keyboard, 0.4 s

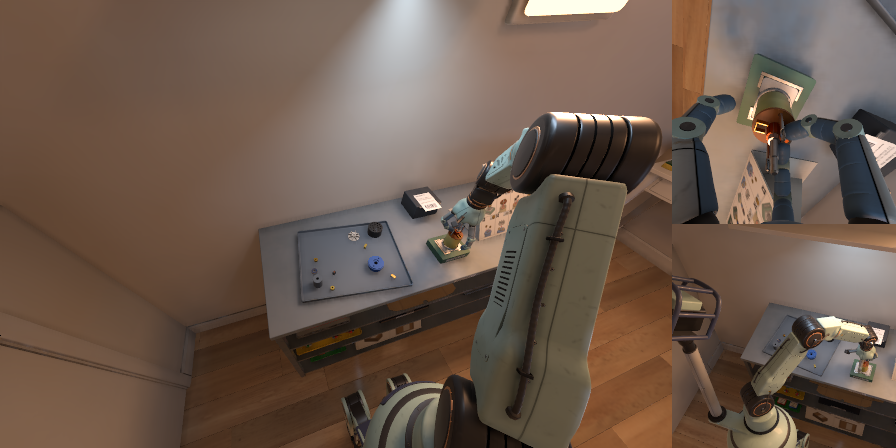R 423 612 518, -2 100 10, -17 -10 98, 44, tips 0 -67 145, 11 3 131, -11 4 131. Base. Camera 1515, 0 74 67, 100 0 0

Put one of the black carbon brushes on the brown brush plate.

> z6 index 10 5 5 middle -11 5 6
